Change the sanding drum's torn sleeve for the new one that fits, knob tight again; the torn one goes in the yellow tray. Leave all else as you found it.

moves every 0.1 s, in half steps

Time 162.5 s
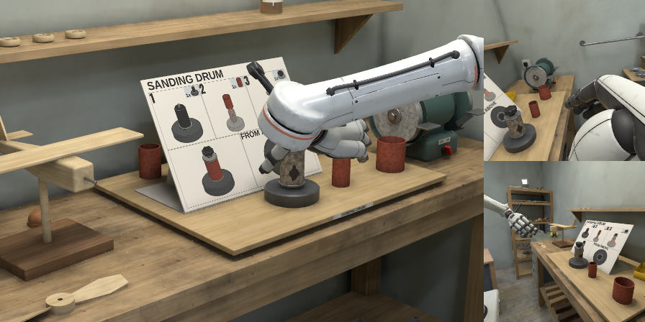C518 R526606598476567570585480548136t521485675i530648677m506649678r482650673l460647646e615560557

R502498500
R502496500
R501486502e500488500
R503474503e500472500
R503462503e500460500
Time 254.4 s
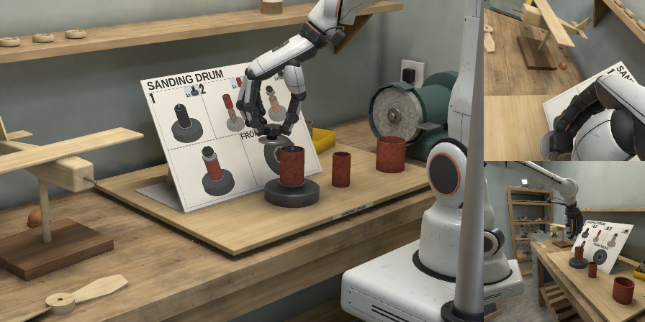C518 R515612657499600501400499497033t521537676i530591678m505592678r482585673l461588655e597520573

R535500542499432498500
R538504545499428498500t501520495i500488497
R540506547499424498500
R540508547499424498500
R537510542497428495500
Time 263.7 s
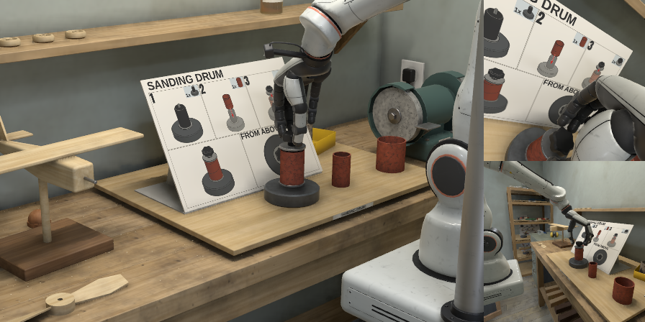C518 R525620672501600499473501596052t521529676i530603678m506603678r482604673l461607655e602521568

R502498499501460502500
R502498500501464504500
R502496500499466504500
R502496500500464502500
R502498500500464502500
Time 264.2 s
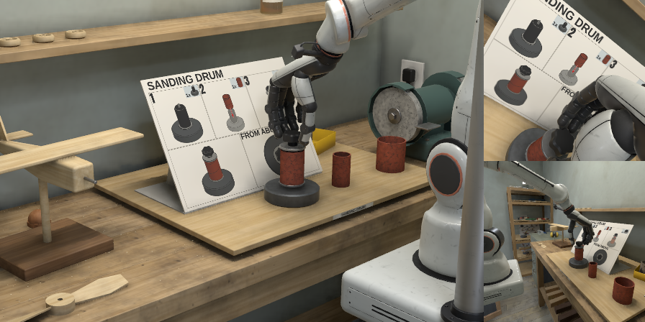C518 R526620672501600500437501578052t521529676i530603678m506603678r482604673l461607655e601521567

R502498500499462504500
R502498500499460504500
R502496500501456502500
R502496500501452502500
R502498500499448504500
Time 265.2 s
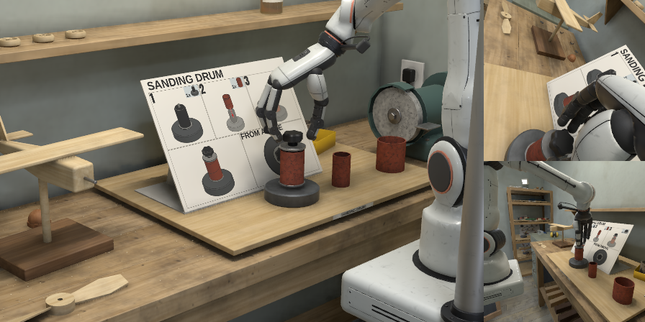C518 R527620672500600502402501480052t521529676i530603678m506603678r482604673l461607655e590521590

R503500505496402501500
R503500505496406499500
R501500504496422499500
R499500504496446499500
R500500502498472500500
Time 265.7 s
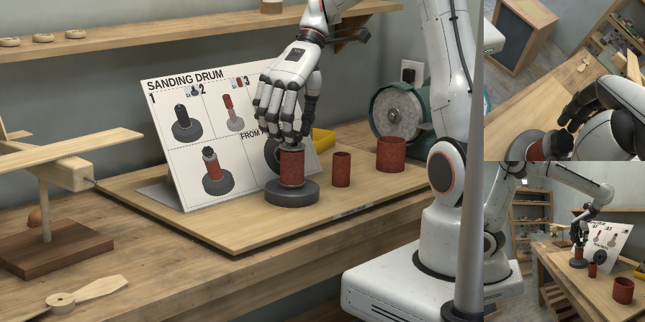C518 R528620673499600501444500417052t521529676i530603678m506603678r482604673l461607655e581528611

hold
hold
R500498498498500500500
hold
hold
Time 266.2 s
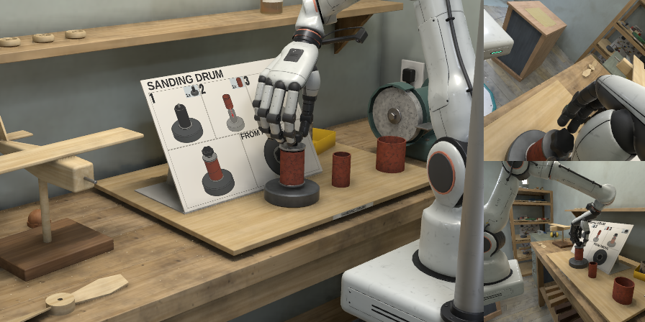C518 R528620673500600500447500415052t521529676i530603678m506603678r482604673l461607655e580529612

Rt500503500i500496500m500497500r500496500l500498500
R500496500t500509500i500491500m500491500r500490500l500492500
Rt500512500i500488500m500488500r500487500l500489500
Rt500511500i500489500m500489500r500493500l500489500
R502498499t500499500i500498500m500500499r500496500l500495500
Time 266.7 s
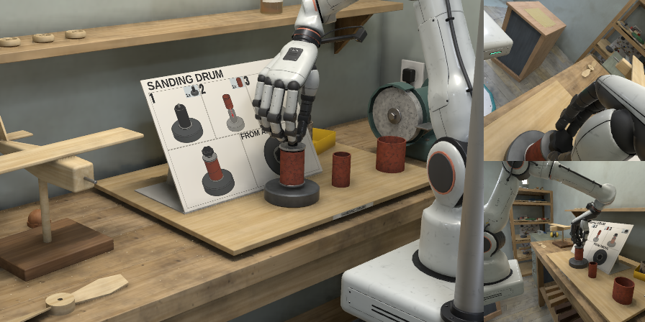C518 R528620673500600499447499415035t521538677i530594679m506595679r482592673l461596656e580529612

R504500499502504500500t501509497i500495498m500499498
R502502499500524500500t502520494i499490496m500496497
R502502499500546500500t503525493i499487496m500493498
R501502496500572500500t502521494i499488496
R500500494502592499500t502522493i499486496m501493498
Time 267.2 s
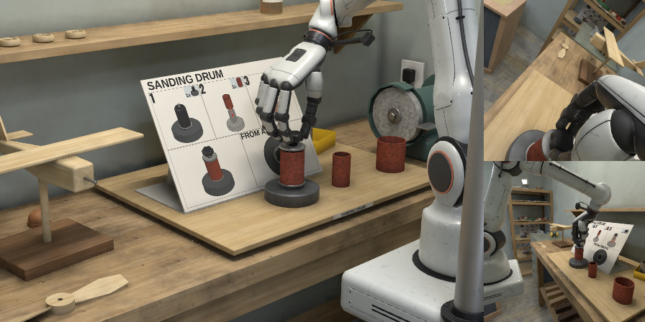C518 R528620672501600499417500445033t521540676i530594678m505596677r482591673l461594656e584526605

R497500495502598500500
R497500495502596500500
R499500498502588500500
R497500497504580501500
R497500497504572501500
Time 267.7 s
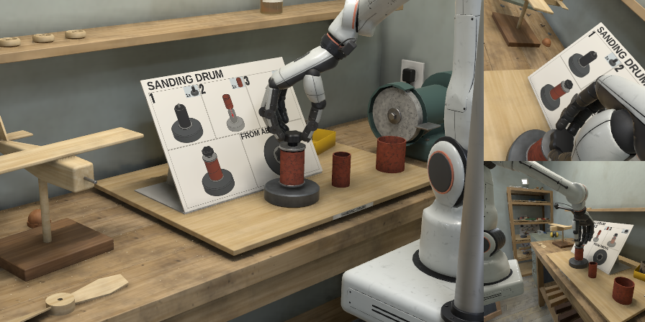C518 R527620672501600498402501520033t522540676i530594678m506595677r482591673l461594656e593520581

R499500498504564501500
R498500500502554499500
R498500500502550499500
R498500500502546499500
R500502500500540498500
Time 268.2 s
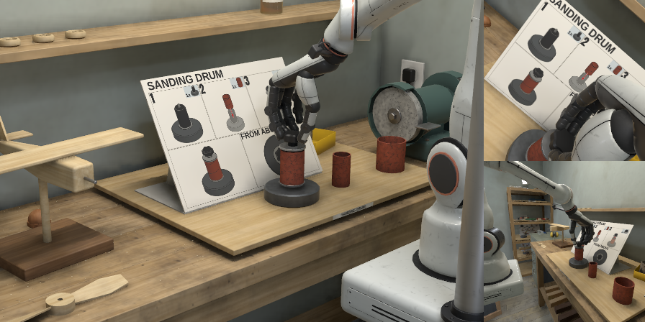C518 R526620672500600500425500566033t521540676i530594678m506595677r482591673l461594656e599520568

R500502500500538498500
R500502500500536498500
R500502502500534498500
R500502502500534498500
R500502502500536498500
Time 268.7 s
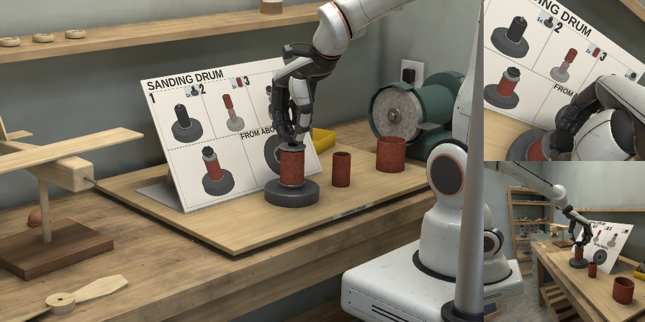C518 R525620672499600500456499590033t521540676i530594678m506595677r482591673l461594656e602521566

R500502502499540496500
R501502502499544496500
R501504502499550498500
R501502504499558498500
R501502504499570498500
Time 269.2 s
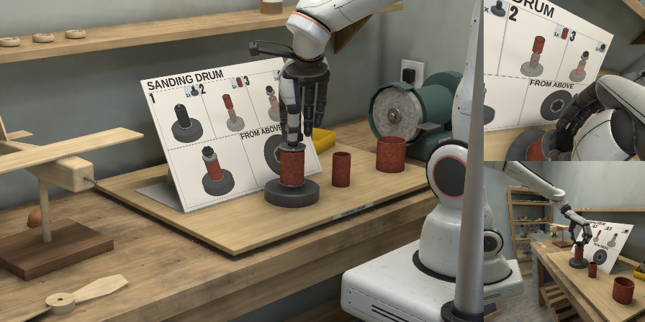C518 R525620673499600500503500600033t522540676i530594678m506595677r482591673l461594656e600520571

R502504507499582496500
R502504507499592496500
R504504507497598497500
R504504507497602497500
R505504505497602497500
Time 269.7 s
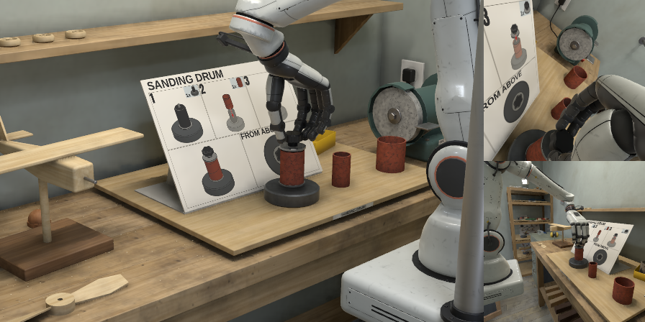C518 R525620674499600501581500558033t521539676i530593677m506594677r482591673l461594656e581522587

R507504506497604497500
R507504506497604497500
R507504504496600499500
R510504502496600501500
R510504501496604501500
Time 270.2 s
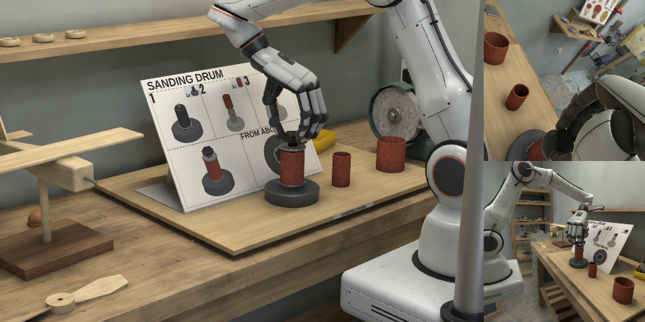C518 R527620675500600501593500464033t520539676i530593677m506595677r482591673l461594656e564531607

R508504500496600501500
R506504500498582501500
R506504500498560501500
R504502499498532501500
hold
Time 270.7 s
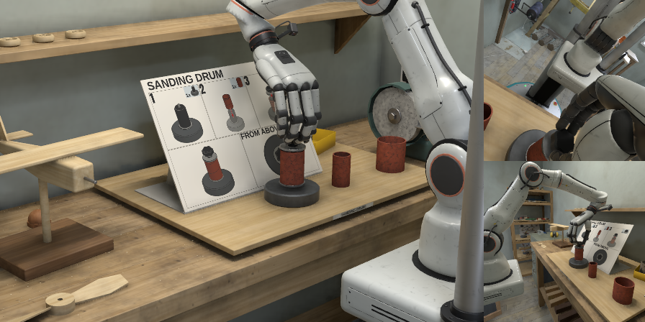C518 R527620674501600500559500419033t519540675i530593677m506596677r482591673l461594656e564536617

R504502499500502502500
Rt506523494i499488497
hold
Rt504518496i499491498m500495499
R504502501500498502500t501506499i500497499m500498500
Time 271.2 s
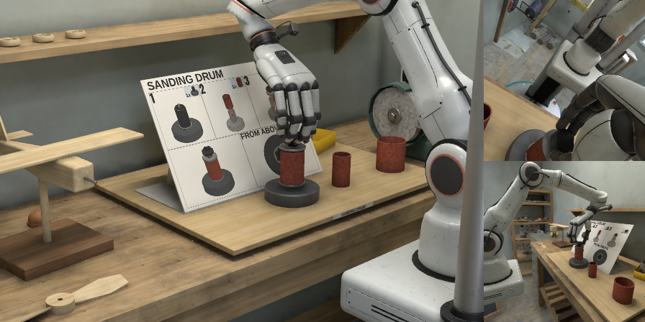C518 R527620674501600500558500419033t520540675i530593678m505596677r482591673l461594656e564536617

R504500501t499499500i500500499m500501500r500501500
Rt499499500i500501500r500502500l500502500
R502498499500496500500t500498500i500501500m500502500r500503500l500503500
R502496499500476502500t500498500i500502501m500502500r500503500l500504500
R500498500500452502500t501494500i500506500m500505500r500507500l500507500
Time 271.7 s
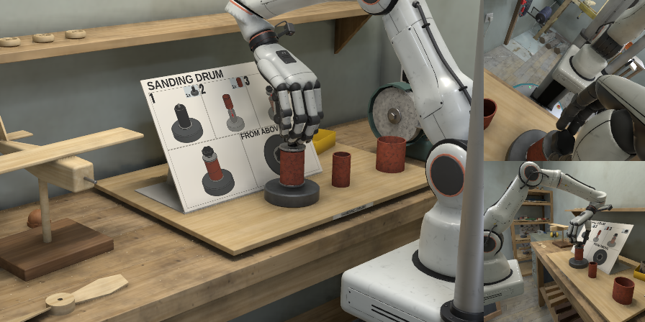C518 R528620675500600500569500427040t519536676i530596678m505599678r482594673l461598656e564536616

R498498500500426500500t501494500i500507500m501506500r500510500l500510500
R496498499500408500500t502495501m500503500
R497498497500400500500
R497498497502398500500
R497496497502396500500
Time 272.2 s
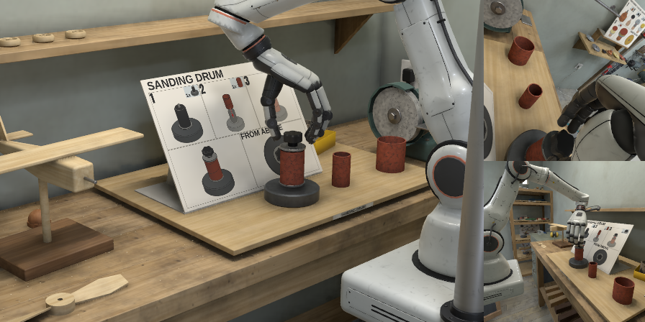C518 R526620675500600499600500509051t521530677i530602678m505603678r482604673l461607656e566529603

R497496495502398500500
R497496495502400500500
R498496493501398502500
R500496494501398502500
R501496494501398502500
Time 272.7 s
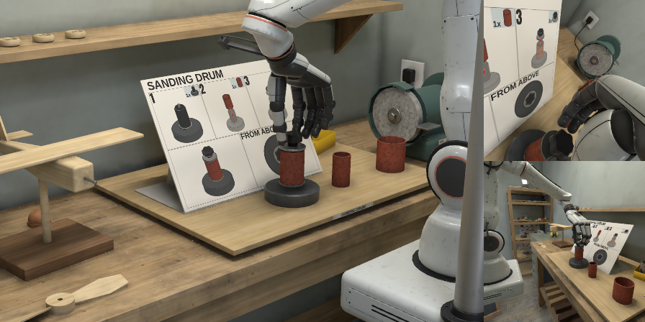C518 R525620674501600499556500583051t521530677i530602678m505603678r482604673l461607656e586521583

R502498492501404502500
R504496493501410504500
R503496495501424504500
R503496497503438505500
R503498497503448505500
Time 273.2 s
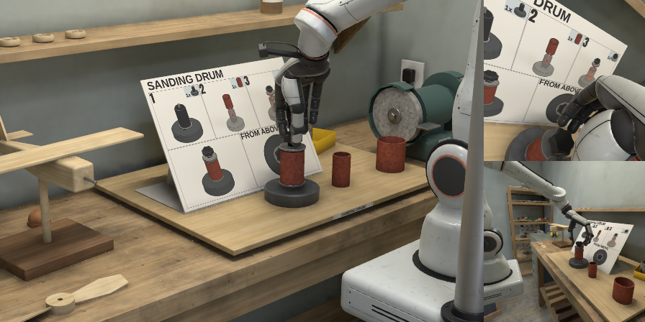C518 R525620672501600499475501597051t521530677i530602678m505603678r482604673l461607656e601520569

R502496499501454502500
R502496499500460502500
R502498500499462504500
R504498501501464504500
R504498501501466502500
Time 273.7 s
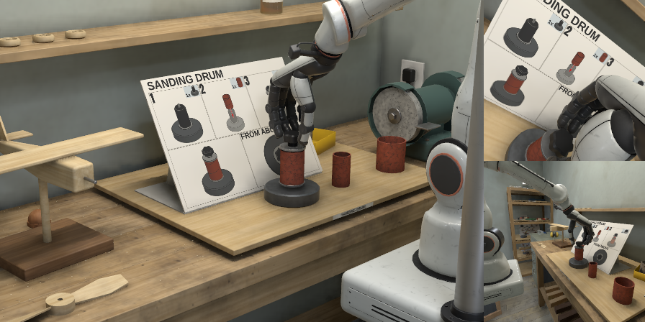C518 R526620672501600500443500582051t521530677i530602678m505603678r482604673l461607656e601521566

R502498499500466502500
R502498499500462502500
R502498500500460502500
R502498500497458503500
R502498500497454503500
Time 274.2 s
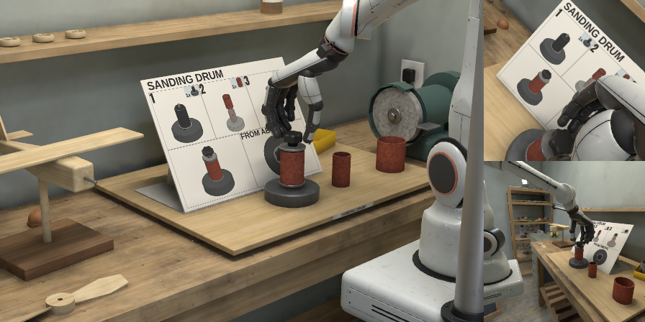C518 R526620672501600501417500556051t521530677i530602678m505603678r482604673l461607656e598520570

R502498500500448502500
R504498501500442502500
R504498501498432501500
R504500501498424501500
R503500503498416501500
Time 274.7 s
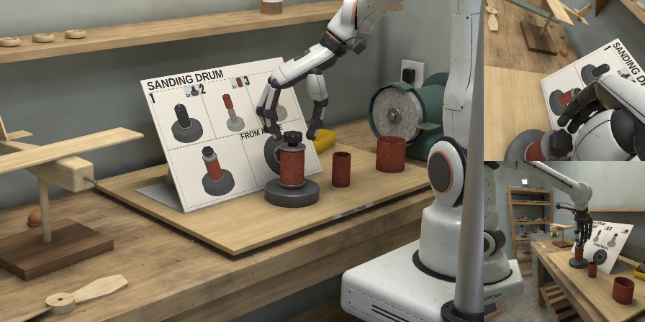C518 R527620672500600502400500491051t521530677i530602678m505603678r482604673l461607656e592520585

R505500503496408501500
R505502505496404499500
R503502505496404499500
R501500502496422499500
R501500502497442497500
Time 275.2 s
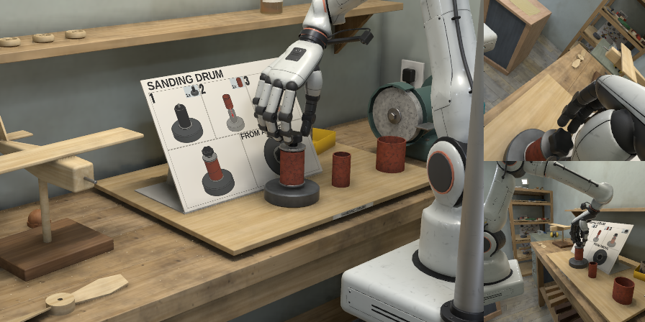C518 R528620673499600502435500424051t521530677i530603678m505603678r482604673l461607656e582527608

R502500500497468497500
hold
hold
hold
Rt500505500i500498500m500497500r500496500l500499500
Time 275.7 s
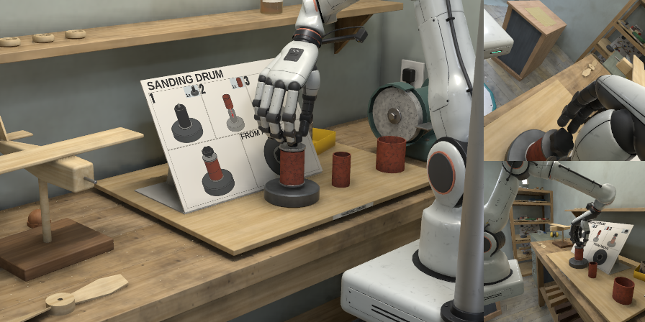C518 R528620673500600500447500415051t521530677i530602678m505603678r482604673l461607656e580529612

Rt500510500i500492500m500492500r500491500l500493500
Rt500513500i500489500m500488500r500487500l500489500
R500500498t500510500i500489500m500489500r500494500l500489499
Rt500500499i500499500m501499500r500496499l500495499
R502500500500504500500t501510497i500497498m501498498l500498500
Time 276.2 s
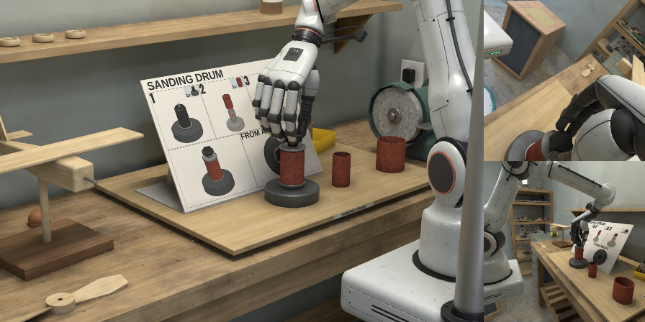C518 R528620673500600500446500416036t521538677i530595678m506596679r482592673l461595655e580529612

R502504500500522500500t502521494i499492497m501496497
R501504496500546500500t503527492i499487496m500492497
R500502494500572500500t502525492
R499502496502590500500t502525492i499486496l500499500
R497502495502598500500i499486497
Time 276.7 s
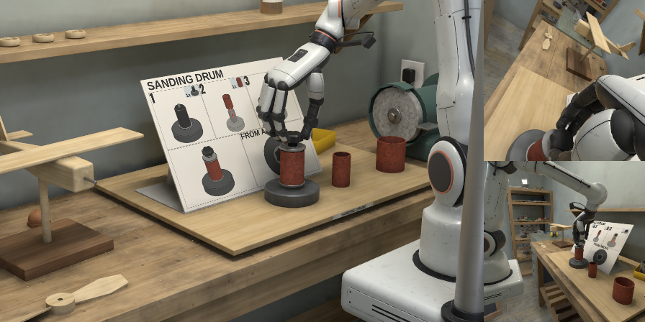C518 R528620672501600499408500461033t522541676i530595677m505596678r482591672l461594655e586524601

R497500495502596500500
R497500497502590500500
R497502497504580501500
R496502499504570499500
R496502499502564499500
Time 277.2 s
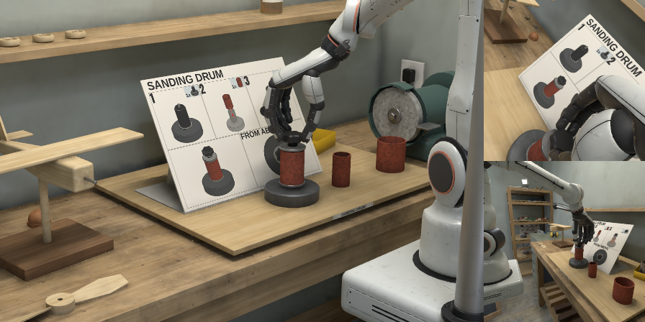C518 R527620672500600499405500532033t522541676i530595678m505596678r482591672l461593655e595520577

R498502500502556499500
R498502500502548499500
R498502500502544499500
R500504500502540499500
R500504502501538496500
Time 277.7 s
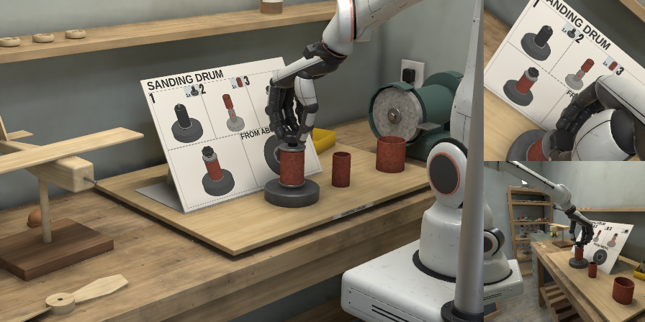C518 R526620672499600500430500572033t521541676i530595678m505596678r482591672l461593655e600520567

R500504502501536496500
R500504502500534498500
R500504502500534498500
R500504502499536498500
R501504502499538498500
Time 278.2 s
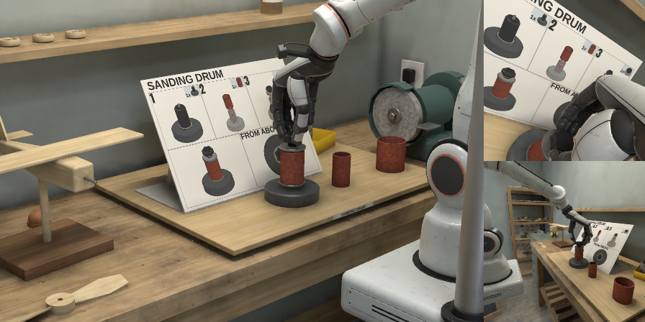C518 R525620672499600500462500593033t521541676i530594678m505596678r482591672l461593655e602521566

R501504502499544496500
R501506504499550496500
R501506504499558496500
R503506505499572496500
R502506507499582496500
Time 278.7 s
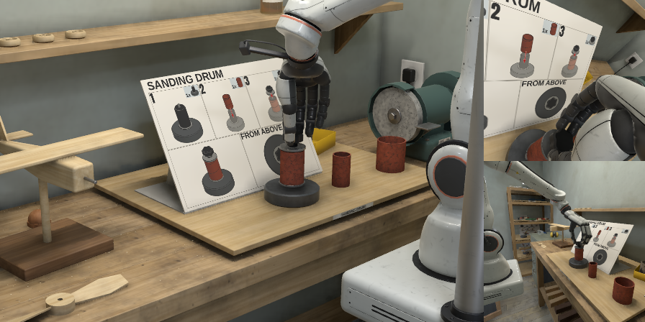C518 R525620673499600501519499598033t522540676i530594678m505595678r482591672l461593655e598520573

R504506507497592497500
R504506507497600497500
R504506507497600495500
R507506506497600495500
R507506506497602497500
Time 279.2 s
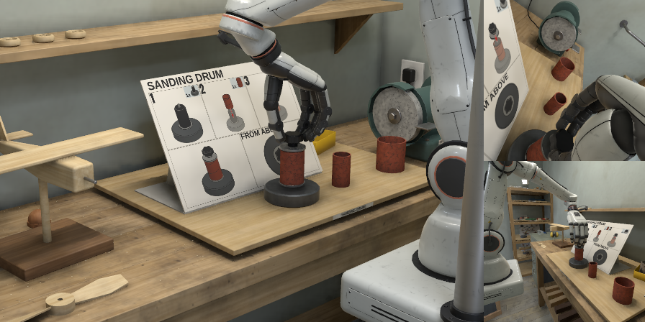C518 R525620674500600502591500542033t521540676i530594678m505595678r482591672l461593655e576523591

R509506504496602499500
R510506502496602499500
R510506502496602499500
R508506500496602501500
R508506500496600501500
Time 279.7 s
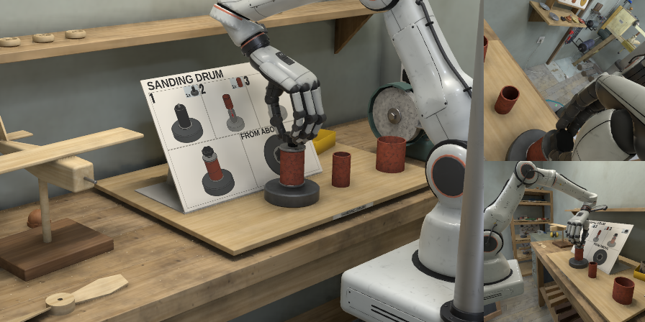C518 R527620675500600501585500448033t520540676i530594678m505595678r482591672l461593655e563533610

R508506500496584501500
R506506500498562501500
R505504497500532502500
R504504499500510502500
hold
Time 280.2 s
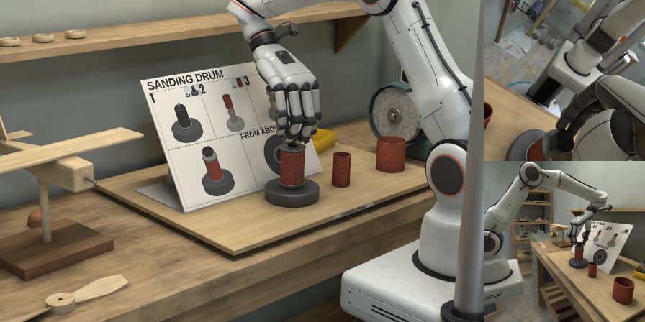C518 R527620675500600500559500419033t520541676i530594678m505596678r482591672l461593655e564536617

hold
R502504499t502513497i500494498m500496499
R502502499t499500500i500499500m500499500
R502500499t500499500i500501500m500501500r500501500l500501500
R502500499500494500500t500499500i500501500m500502500r500502500l500502500
R502500500500476500500t500499500i500502500m500502500r500503500l500503500
R500498500500452502500t500498500i500503500m500503500r500504500l500504500
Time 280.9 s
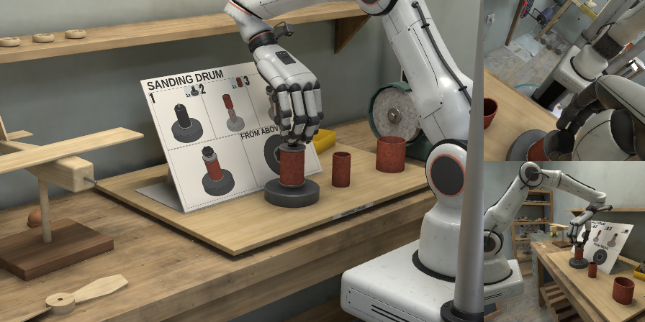C518 R528620675500600500566500424038t520538676i530596678m505598678r482593672l461595655e564536616

R499498498500426502500t501491500i500507500m500506500r500510500l500511500
R497498497500406500500t502490500m501505500r500509500l500510500
R497498497502400500500t502494500m501502500
R497496497502398500500t501499500r500502500
R497496497502398500500
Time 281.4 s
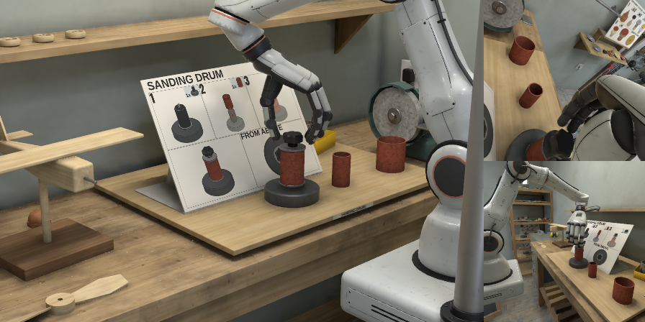C518 R526620675500600499600500500053t521529676i530603678m506604678r482603672l461606655e566529602

R497496497502398500500
R499496496502398500500
R500496494502398500500
R500496494501400502500
R501496494501398502500
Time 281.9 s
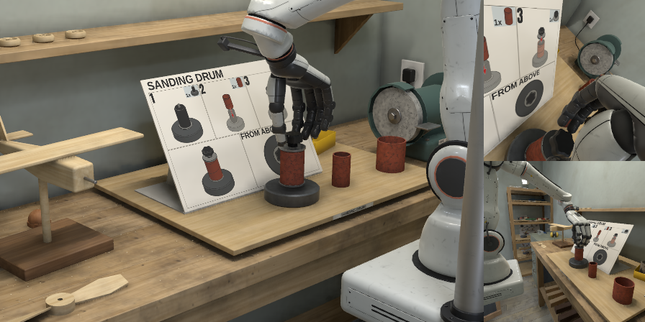C518 R525620674501600499547501588052t521530676i530603678m506603678r482603672l461606655e586521583

R504494493501404502500
R504494493503410505500
R503496495503424505500
R503496497501438502500
R502498499501448502500
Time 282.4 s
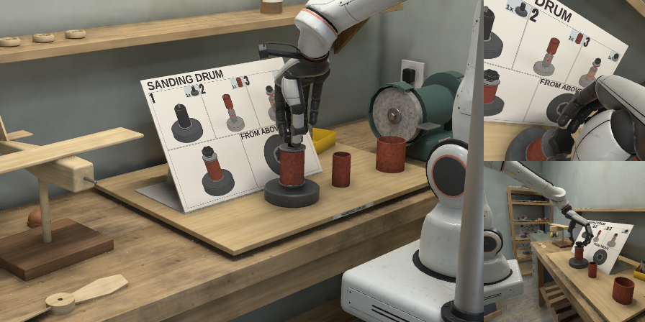C518 R525620672501600499475501597052t521530676i530603678m506603678r482603672l461606655e601520569

R502496499501456504500
R504496499501460504500
R504496501501462502500
R502498500500464502500
R502498499500464502500
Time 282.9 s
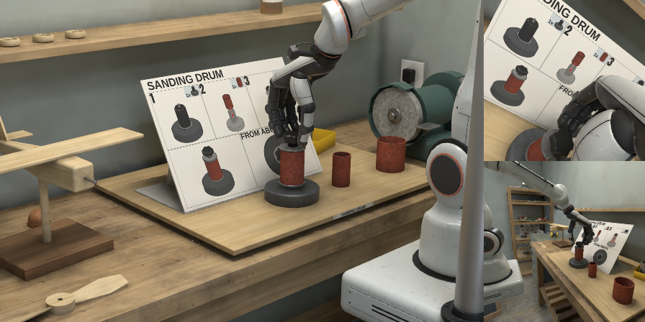C518 R526620672501600500444501583052t521530676i530603678m506603678r482603672l461606655e601521566

R502498499500464502500
R502498500500464502500
R504498501500460502500
R504498501499456504500
R502498500499452504500
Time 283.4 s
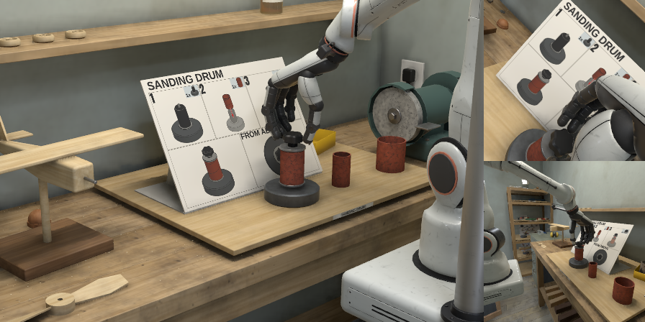C518 R526620672501600501415500552052t521530676i530603678m506603678r482603672l461606655e598520570

R502498500500448502500
R504498501498442501500
R504498501498434501500
R504500501498424501500
R506500501498416501500
